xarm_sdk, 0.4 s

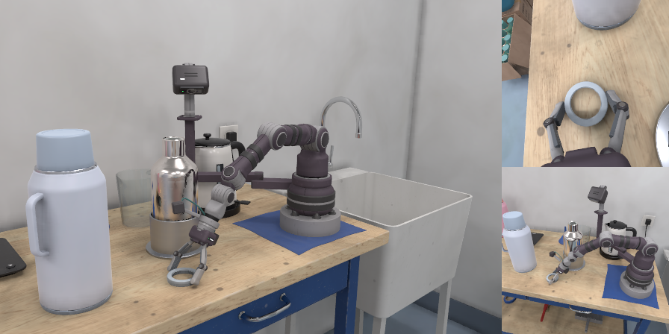R 353 -281 13, 46 -38 -81, -64 -77 0, 67. Camera 1220 -70 458, -97 -8 -23, -8 100 1
arm.set_servo_cartesian([353.1, -281.3, 13.1, 179.9, -36.4, -39.7])
arm.set_gripper_position(621)

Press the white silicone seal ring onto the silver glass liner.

arm.set_servo_cartesian([352.0, -281.4, 23.2, 179.9, -36.4, -40.7])
arm.set_gripper_position(462)
